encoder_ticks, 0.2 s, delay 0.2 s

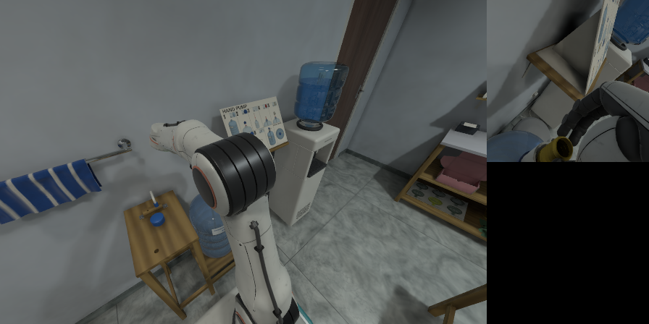R joints -2 11 99 -65 84 74, 606 -115 184, 0 -2 -100, 14 -99 2, 31, tips 22 41 177, 34 94 178, 9 92 177, -15 61 79, -31 59 72. Torso joints 396. Base. Camera 11 104 698, 64 -48 -60, -60 -80 0
2022,2174,3174,1307,3006,2890,31,22,41,177,34,94,178,9,92,177,-15,61,79,-31,59,72,396,0,0,2048

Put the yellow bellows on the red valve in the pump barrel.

2020,2194,3210,1309,2955,2953,16,23,47,175,33,89,177,9,90,177,-15,61,79,-30,59,72,397,0,0,2048
